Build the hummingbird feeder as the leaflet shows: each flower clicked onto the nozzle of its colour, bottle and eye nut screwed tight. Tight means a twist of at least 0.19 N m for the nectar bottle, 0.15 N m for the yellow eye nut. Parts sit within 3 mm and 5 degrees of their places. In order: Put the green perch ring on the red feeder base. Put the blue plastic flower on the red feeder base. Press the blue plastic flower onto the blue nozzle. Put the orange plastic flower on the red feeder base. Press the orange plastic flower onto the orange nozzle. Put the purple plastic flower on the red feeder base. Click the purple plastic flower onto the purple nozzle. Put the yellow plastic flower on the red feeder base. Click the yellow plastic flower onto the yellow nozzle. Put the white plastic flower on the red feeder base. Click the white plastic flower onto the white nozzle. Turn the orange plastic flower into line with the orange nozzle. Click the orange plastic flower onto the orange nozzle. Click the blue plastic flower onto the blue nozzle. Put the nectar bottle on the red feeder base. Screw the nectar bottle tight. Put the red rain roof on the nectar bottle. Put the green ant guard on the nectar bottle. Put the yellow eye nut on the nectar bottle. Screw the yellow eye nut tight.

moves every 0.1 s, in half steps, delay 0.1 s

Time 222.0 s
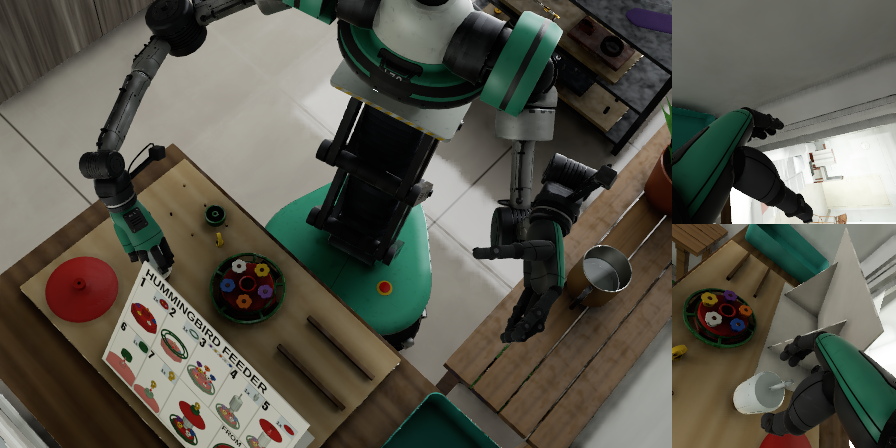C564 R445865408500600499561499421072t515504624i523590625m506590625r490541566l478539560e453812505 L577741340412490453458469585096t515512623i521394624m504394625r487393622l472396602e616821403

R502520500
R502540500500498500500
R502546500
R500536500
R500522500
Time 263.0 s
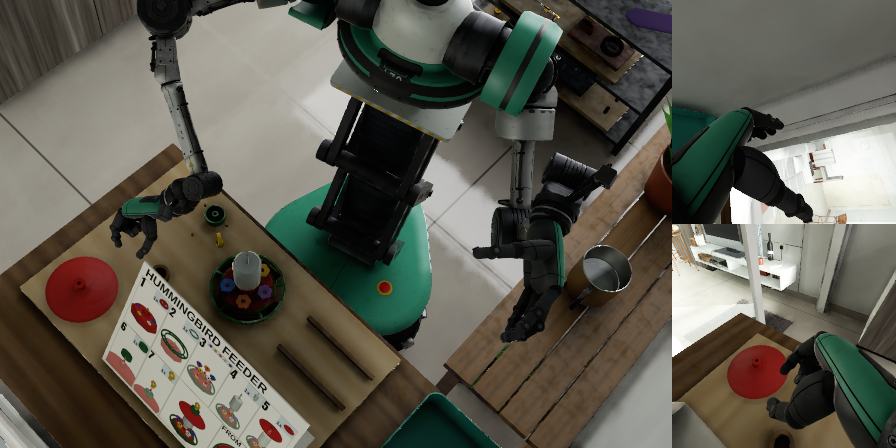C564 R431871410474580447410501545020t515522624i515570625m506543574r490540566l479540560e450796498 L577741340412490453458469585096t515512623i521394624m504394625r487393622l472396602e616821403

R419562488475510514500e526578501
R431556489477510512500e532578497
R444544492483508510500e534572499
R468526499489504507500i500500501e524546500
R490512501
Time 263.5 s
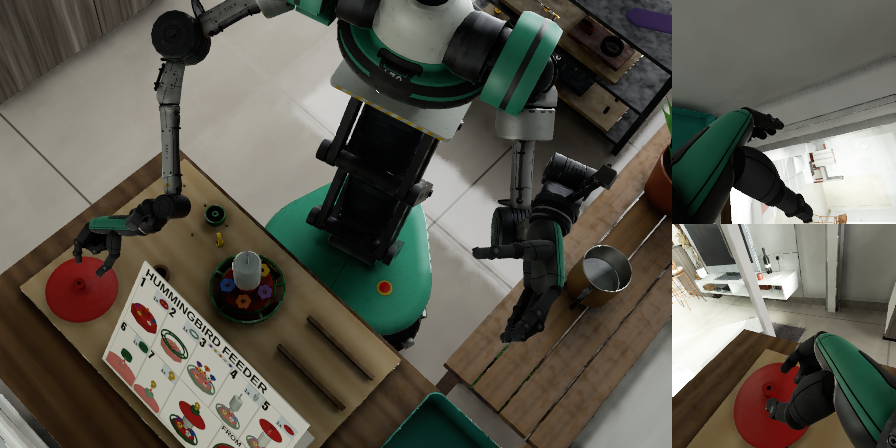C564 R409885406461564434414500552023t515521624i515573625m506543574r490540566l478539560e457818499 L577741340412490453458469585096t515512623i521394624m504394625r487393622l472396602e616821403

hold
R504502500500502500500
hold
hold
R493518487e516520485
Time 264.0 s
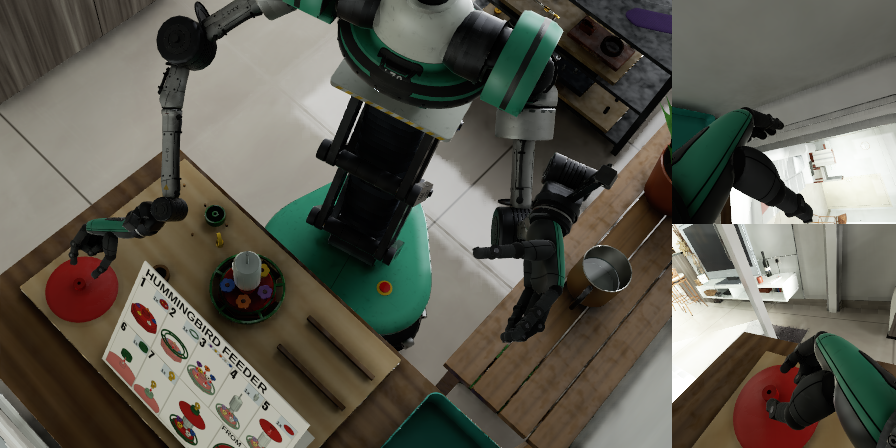C564 R409886406460563434415500552023t515520624i515573626m506543574r490540566l478539560e458818499 L577741340412490453458469585096t515512623i521394624m504394625r487393622l472396602e616821403

R486538477500500498500e533536469
R486544475e540538464
R488532479e537528468
R493520487e524518478
hold
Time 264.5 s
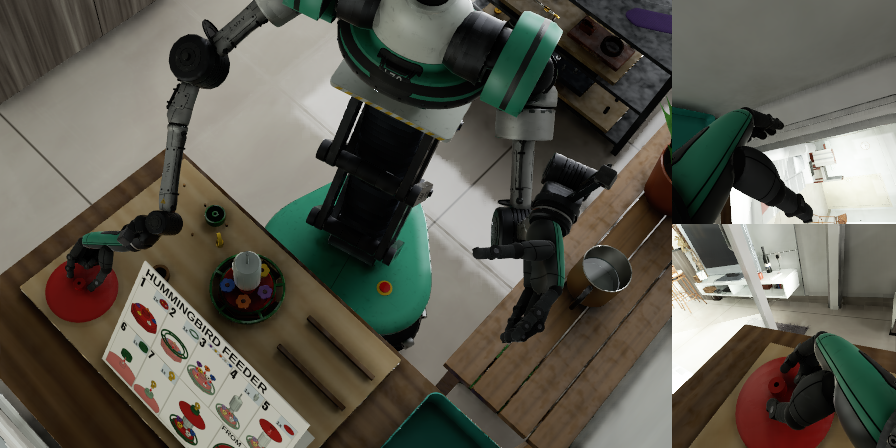C564 R406894401460564434415501552023t515520624i515573626m506543574r490540566l478539560e466826491 L577741340412490453458469585096t515512623i521394624m504394625r487393622l472396602e616820403

hold
hold
Rt500502500i500496499
Rt500504500i500494499
hold
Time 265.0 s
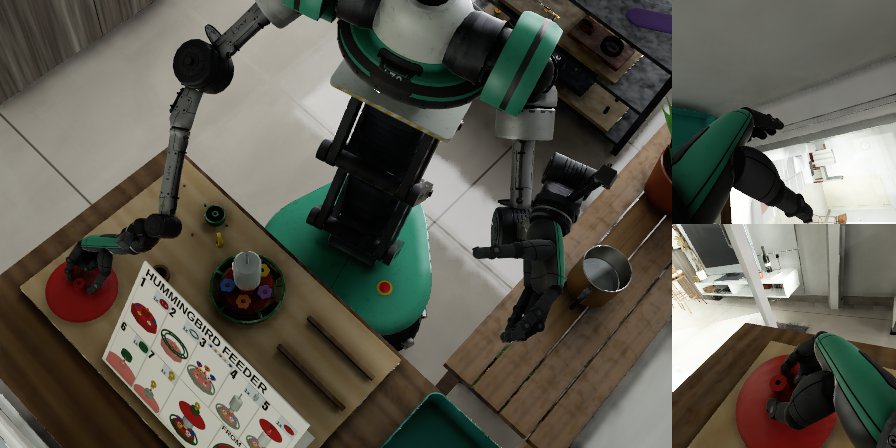C564 R406895401460564434415501552021t515521624i516571625m506543574r490540566l478539560e466826491 L577741340412490453458469585096t515512623i521394624m504394625r487393622l472396602e616821403

Rt500504500
Rt500503500i500497500
Rt499503500
Rt499503500i499497500
Rt500504500i500497500
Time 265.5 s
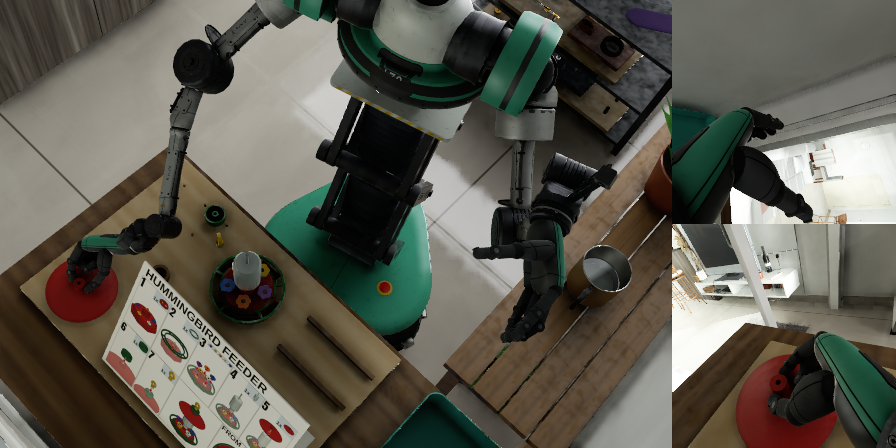C564 R406895401460564434415501552013t515527624i516566625m506543574r490540566l478539560e466826491 L577741340412490453458469585096t515512623i521394624m504394625r487393622l472396602e616821403

Ri500497500
Rt500504500i500501500
Rt500502500i500498500
Rt501509497i501490497m500500498r500500498l500501498
Rt502516495i503481494m500500497r500500497l501500497
Rt502519494i503480493m500500497r500500497l501501497
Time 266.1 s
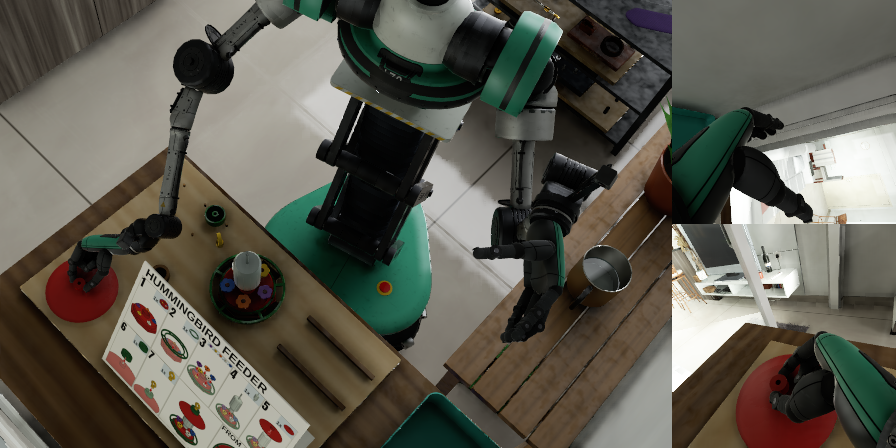C564 R406895401460564434415501552007t515531624i516563625m506543573r490540565l479539558e466826491 L577741340412490453458469585096t515512623i521394624m504394625r487393622l472396602e616821403

R500494500t502519493m500500497r500500497l501501497
R504472504502500498500t502520493i503481493m500500497r500500497e488498519
R505446509504502498500m500500497r500500497l500500498e478492536
R514422521509504495500m500500497r500500497l500500498
R525408533513504491500
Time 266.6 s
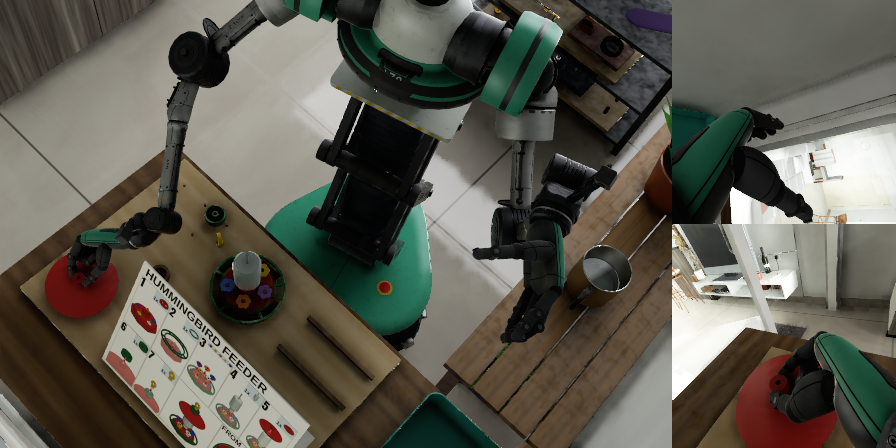C564 R407885403461567437416501554007t515531624i516563625m506544568r490540560l479540554e462824498 L577741340412490453458469585096t515512623i521394624m504394625r487393622l472396602e616821403

R528400539515504491500m500500497r500501497l500501498
R530400541515506489500
R530402539515506489500m500500497l500501498e471458533
R532404537515504489500m500501498r500501499e473456525
R543406534515500491500
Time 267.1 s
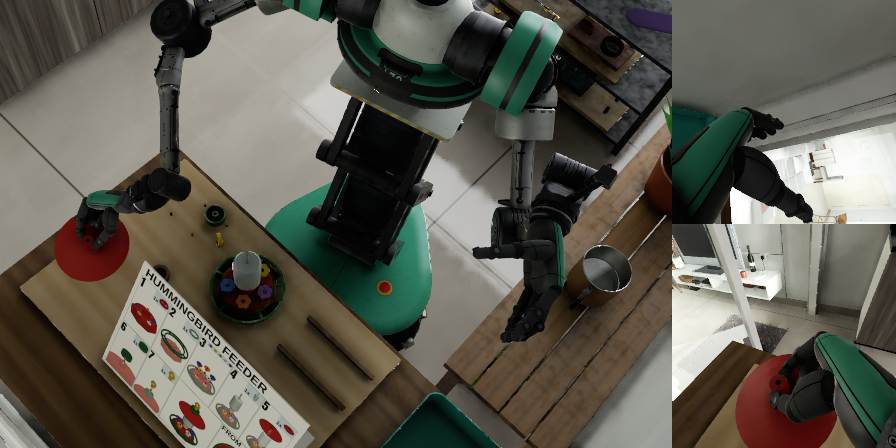C564 R416859414464577447418501557007t515531624i516563625m507544564r490541557l478541551e453814509 L577741340412490453458469585096t515512623i521394624m504394625r487393622l472396602e616820403

R553412529513494491500
R568422521511486493500m500501499r499501499
R581434512506480497500
R590448503502474500500
R597460496498468502500e495488512
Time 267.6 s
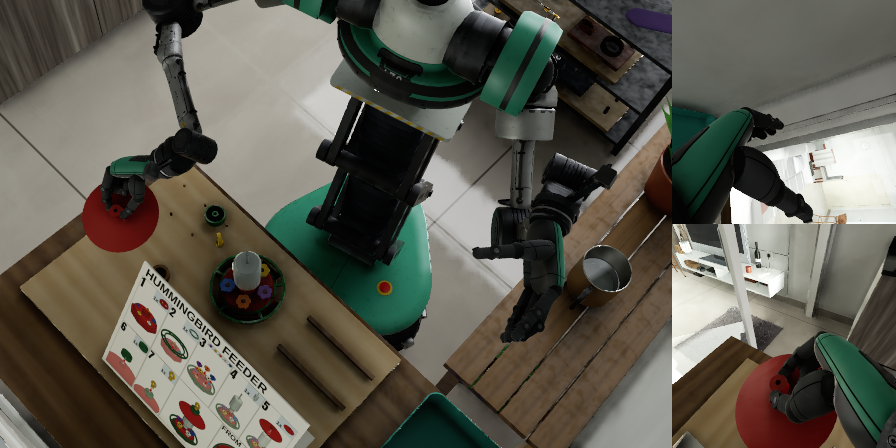C564 R435841419474582449411500545008t515531624i516563625m507545563r490542556l478541551e450808514 L577741340412490453458469585096t515512623i521394624m504394625r487393622l472396602e616821403

R600468488496464502500e495490508
R602474484496464502500e498498500
R604482482492466501500e503508492
R605490478490470501500e508516481
R603500474486476501500e513524471
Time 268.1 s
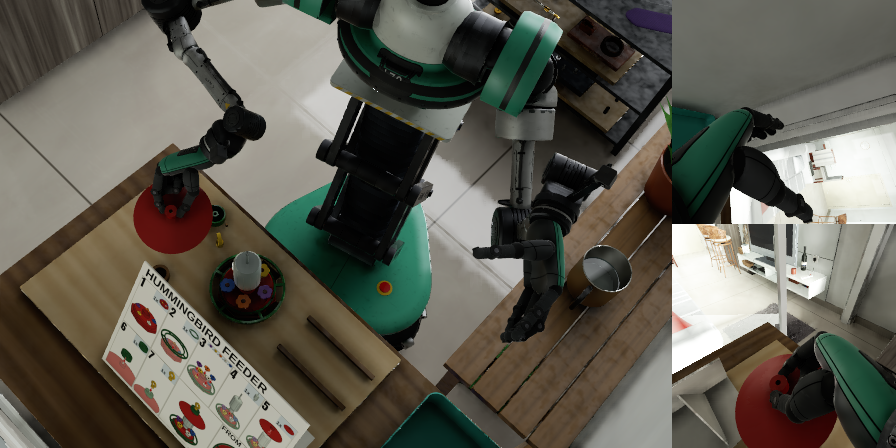C564 R462835414490578439401500517008t515531624i516563625m507545563r489542556l478541551e451809513 L577741340412490453458469585096t515512623i521394624m504394625r487393622l472396602e616821403

R601506470484480502500e518530464
R600516466480484502500e524538456
R596520465478488500500e531542453
R582520468480492500500e530540457
R565516476486494501500e528530465
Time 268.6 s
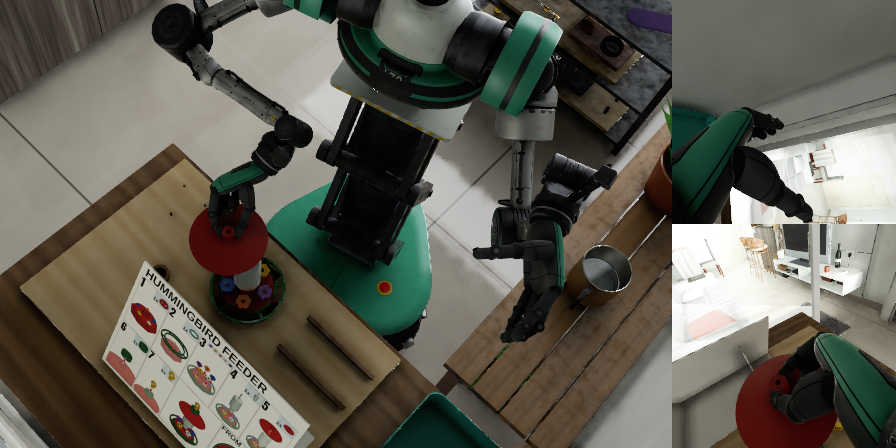C564 R487838405497567425400500504008t515531624i516563625m507545563r489542556l478541551e457819501 L577741340412490453458469585096t515512623i521394624m504394625r487393622l472396602e616821403

R537510488492496501500
R513502495
hold
hold
R498512500498500498500
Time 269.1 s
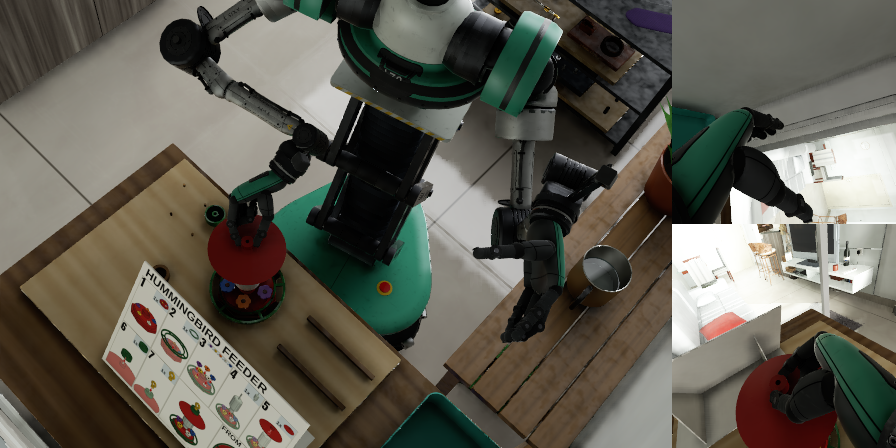C564 R492839404498564423400500502008t515531624i516563625m507545563r489542556l478541551e459821499 L577741340412490453458469585096t515512623i521394624m504394625r487393622l472396602e616821403

R498526500
R498532500500500498500
R498528500500500498500
R498522500
R500516502
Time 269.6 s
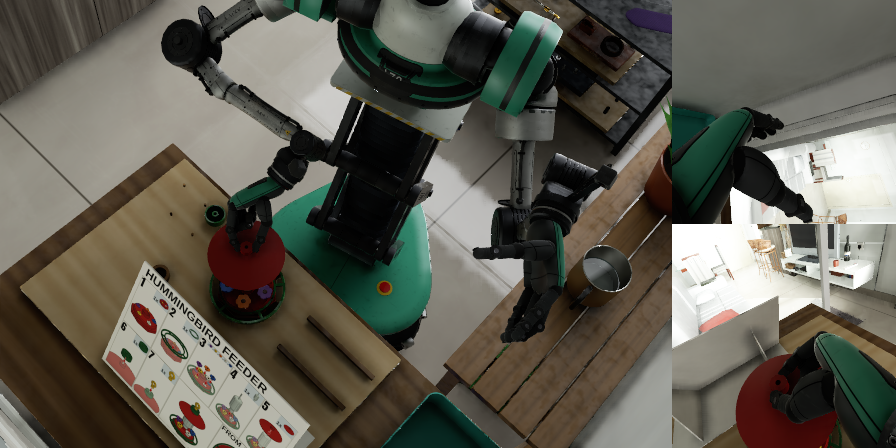C564 R491846403499563423400502502008t515531624i516563625m507545563r489542556l478541551e460823501 L577741340412490453458469585096t515512623i521394624m504394625r487393622l472396602e616821403

R502508500
R500504500
hold
hold
R500516500
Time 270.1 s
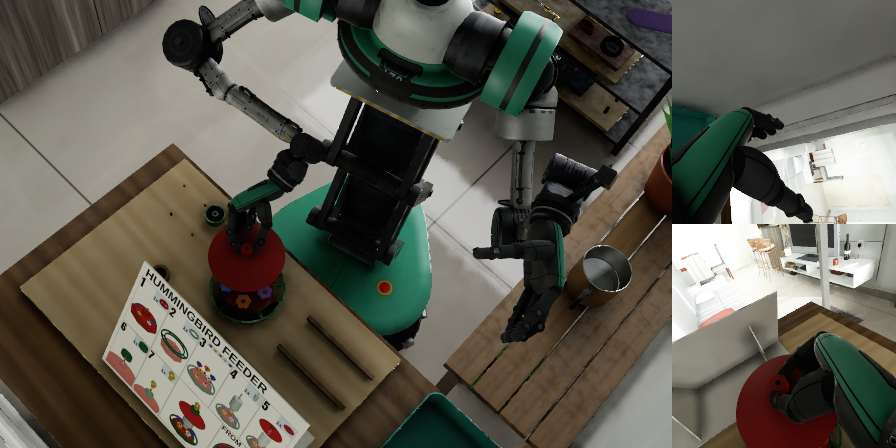C564 R492847403499563423400502502008t515531624i516563625m507545563r489542556l478541551e460823501 L577741340412490453458469585096t515512623i521394624m504394625r487393622l472396602e616821403

R500536500e502504502
R500546500
R500542500
R500536502
R500526502
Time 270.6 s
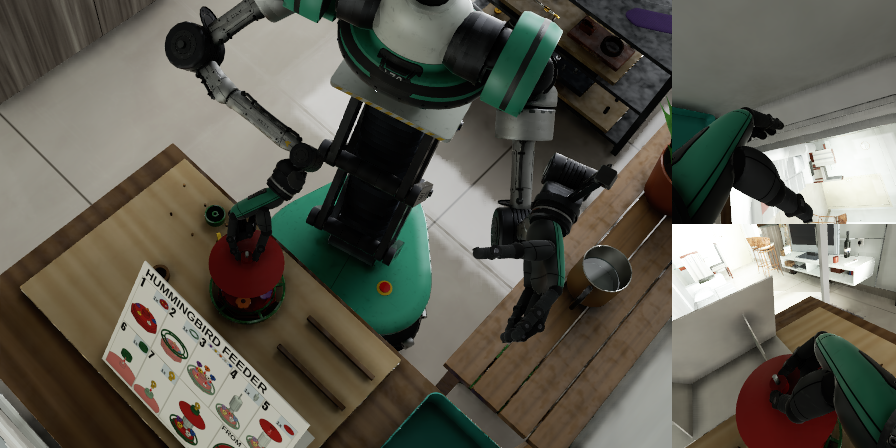C564 R492857403499563423400502502008t515531624i516563625m507545563r489542556l478541551e462826502 L577741340412490453458469585096t515512623i521394624m504394625r487393622l472396602e616821403

hold
R500504500
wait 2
Rt502515495i502486495
Rt500505499i500495499
R500498500t500499500i500501500
Rt500499500
Rt500499500i500502500
Rt500498500i500502500
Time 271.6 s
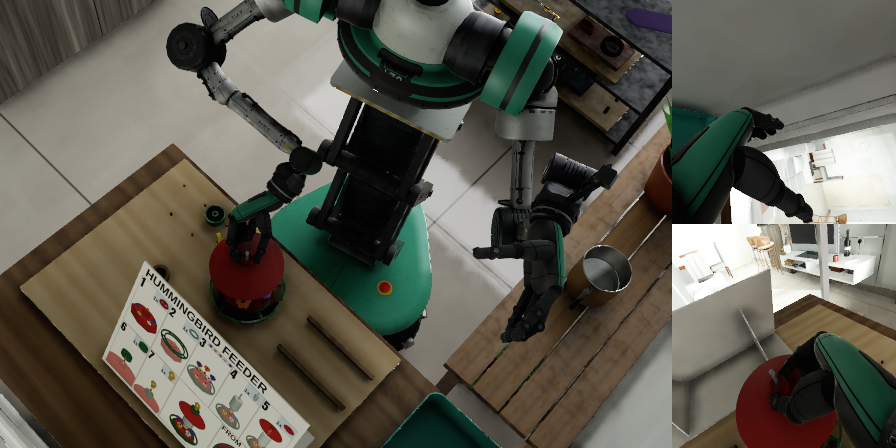C564 R492859403499563423400502502012t515528624i516565625m507545563r489542556l478541551e462826503 L577741340412490453458469585096t515512623i521394624m504394625r487393622l472396602e616821403

Rt500494500i500506500m500499502r500499501l500499501
Rt500488500i500512500m500499505r501497503l500499504
Rt500484500i499516500m500500506r500499506l500499503
Rm500500506r500499505l501499506
Rm500500505
Rm500499505r500500502l501499504
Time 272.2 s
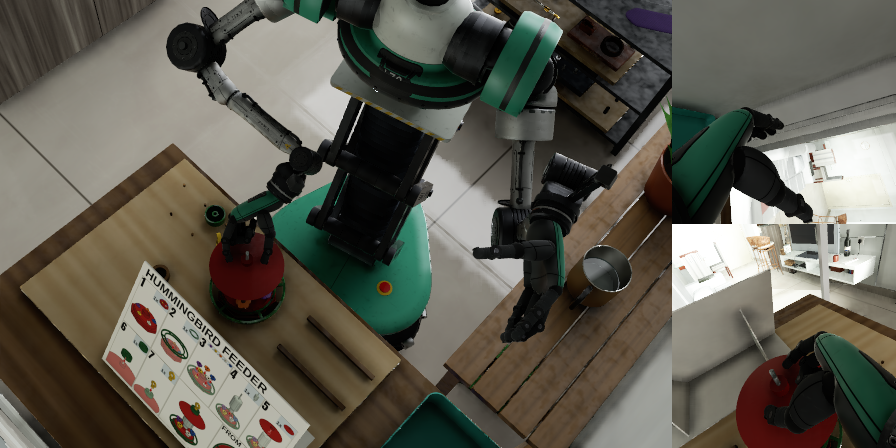C564 R492859403499563423400502502037t515511624i515582625m507544571r490540562l478540557e462826503 L577741340412490453458469585096t515512623i521394624m504394625r487393622l472396602e616821403

Rr500500502
Rr500500502
Rr500500502
hold
R500498502
R500496504
R499490508
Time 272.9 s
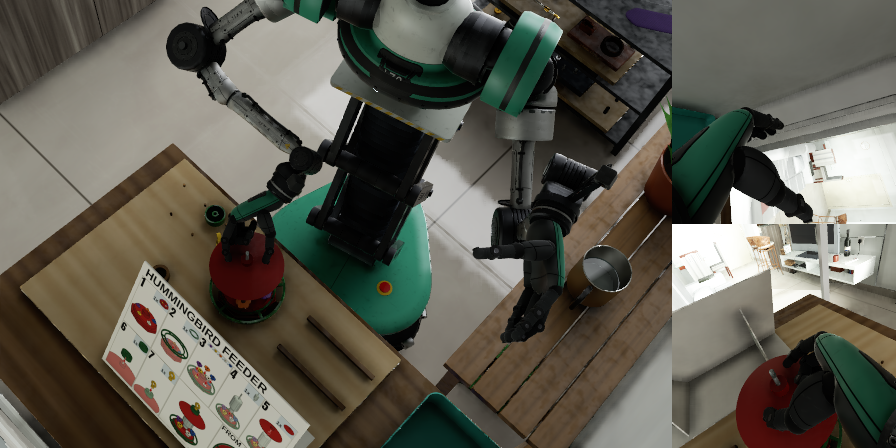C564 R492859404499563423400502502038t515510624i515583625m507544574r490540566l479539559e462826503 L577741340412490453458469585096t515512623i521394624m504394625r487393622l472396602e616821403

R498474522
R496462540496500500500
R483476569488498501500e469470567
R471504592482496500500e464458601
R466532597486500501500
